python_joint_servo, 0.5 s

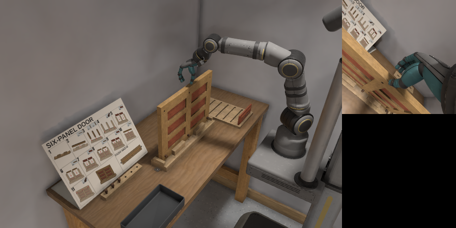R joints -55 11 -45 82 5 54 9, 527 135 356, -2 4 -100, 100 6 -2, 32, tips 13 16 105, 18 61 106, 3 61 105. Torso joints 589. Base. Camera -109 1132 979, 49 -67 -56, -81 -59 0
arm.servo_j([-0.963, 0.193, -0.790, 1.435, 0.088, 0.944, 0.157])
arm.gripper.move(0.032)
arm.move_thumb(0.013, 0.016, 0.105)
arm.move_index(0.018, 0.061, 0.106)
arm.move_middle(0.003, 0.061, 0.105)
torso.move(0.589)
base.move(0.000, 0.000, 0.000)

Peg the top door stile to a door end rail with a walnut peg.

arm.servo_j([-0.946, 0.207, -0.788, 1.405, 0.106, 0.963, 0.141])
arm.gripper.move(0.039)
arm.move_thumb(0.013, 0.008, 0.105)
arm.move_index(0.016, 0.072, 0.106)
arm.move_middle(0.004, 0.055, 0.099)
